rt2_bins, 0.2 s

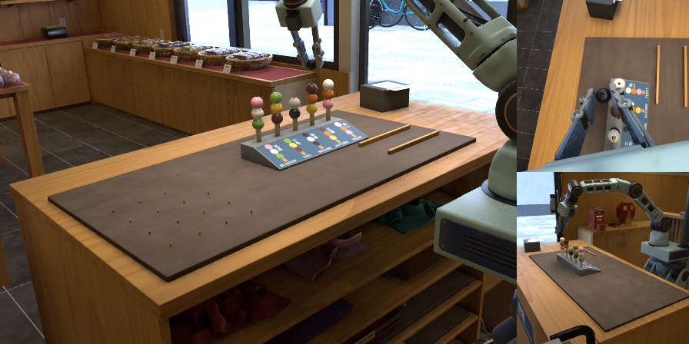R 708 -161 221, 18 -45 -87, -93 -37 -1, 27. Base. Camera -357 881 468, 73 -58 -35, -63 -77 -5

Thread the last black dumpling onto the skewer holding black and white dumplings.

0 118 162 130 128 128 96 215 128 128 128
